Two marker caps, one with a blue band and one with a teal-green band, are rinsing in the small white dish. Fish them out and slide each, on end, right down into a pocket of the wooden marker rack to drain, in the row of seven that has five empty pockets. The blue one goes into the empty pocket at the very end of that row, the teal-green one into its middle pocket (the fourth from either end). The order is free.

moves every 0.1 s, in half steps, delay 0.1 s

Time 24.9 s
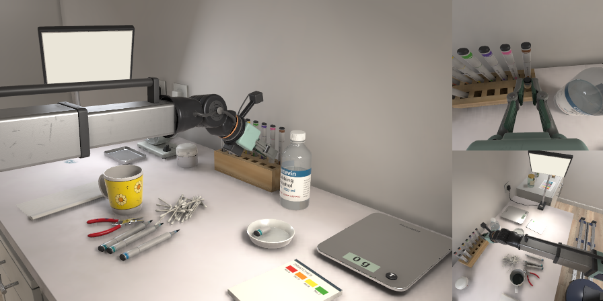C519 R524582489564558551562500421014e470547443

hold
hold
hold
hold
hold
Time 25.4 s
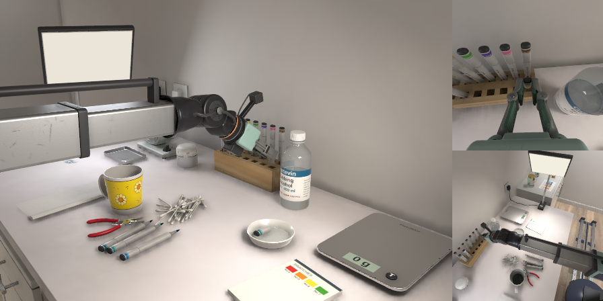C519 R524582489564558550562500421014e470547442

hold
hold
hold
hold
hold
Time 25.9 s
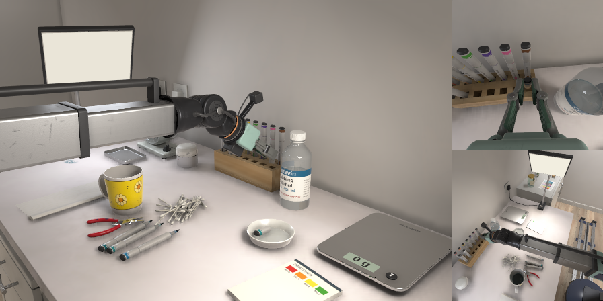C519 R524582489564558550562500421014e470547442

hold
hold
hold
hold
hold
